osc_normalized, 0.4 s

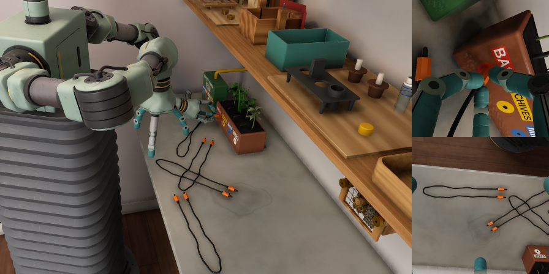R 385 -123 1151, 0 0 -100, 0 100 0, 142, tips 0 -82 147, 71 41 147, -71 41 147. L 487 533 852, 79 44 -43, 35 24 90, 10, tips 0 19 146, 5 -2 142, -13 -6 145. Base. Camera 582 -1016 1765, -6 83 -56, 99 12 7

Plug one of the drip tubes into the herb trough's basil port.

[0.007, 0.004, -0.002, 0.000, 0.000, 0.000, -1.00, 0.000, 0.000, 0.000, 0.000, 0.000, 0.000, 0.000, 0.000, 0.000, -0.066, -0.032, -0.040, -0.005, 0.000, -0.007, 0.90, 0.000, 0.000, 0.000, 0.000, 0.000, 0.000, 0.000, 0.000, 0.000, 0.002, 0.001, -0.001]
